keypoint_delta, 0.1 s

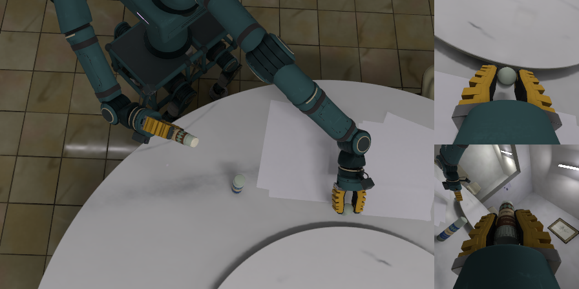R -77 1025 383, 81 -34 -47, -48 -85 -21, 25. L 408 1197 228, 1 57 -82, -100 -3 -3, 28. Camera 1277, 3 95 33, 100 -3 0

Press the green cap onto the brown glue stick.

R500500500491484497509515504 L473468512507508508464511506
